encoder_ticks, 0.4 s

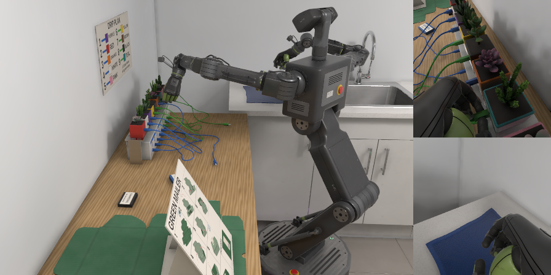R joints 70 86 -52 127 79 -66 68, 434 -299 195, 11 41 -90, 96 -27 0, 9, tips 17 30 106, 18 64 108, 7 44 74, -10 40 66, -21 39 60. L joints 101 29 -112 52 77 -98 162, 633 389 125, 44 15 -89, 65 -73 20, 0, tips 18 -35 105, 19 -56 106, 6 -44 71, -10 -40 63, -21 -40 57. Torso joints 432. Base. Camera -826 1542 764, 64 -64 -41, -71 -71 -1
2841,3026,1454,3489,2946,1295,2818,9,17,30,106,18,64,108,7,44,74,-10,40,66,-21,39,60,3203,2378,774,2641,2922,936,3895,0,18,-35,105,19,-56,106,6,-44,71,-10,-40,63,-21,-40,57,432,0,0,2048

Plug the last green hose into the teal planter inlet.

2841,3028,1454,3491,2946,1296,2819,10,17,30,106,18,64,108,7,44,74,-10,41,65,-21,39,60,3190,2344,784,2571,2935,905,3922,0,21,-56,92,23,-35,93,6,-44,67,-10,-40,59,-21,-40,54,432,0,0,2048
